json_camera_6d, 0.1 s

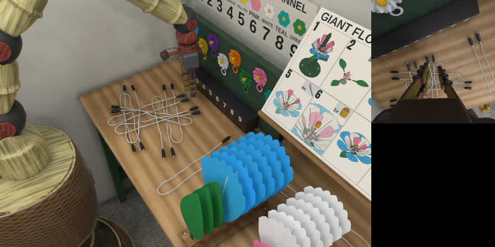R 22 -124 1244, 8 70 71, 23 68 -70, 24. Camera 919, -4 -71 -71
{"arm": {"position": [0.022, -0.124, 1.244], "rotation": [0.970, -0.219, 0.103, 0.228, 0.679, -0.698], "gripper": 0.024}}

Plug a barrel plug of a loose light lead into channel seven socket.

{"arm": {"position": [0.023, -0.111, 1.258], "rotation": [0.970, -0.219, 0.103, 0.228, 0.679, -0.698], "gripper": 0.024}}
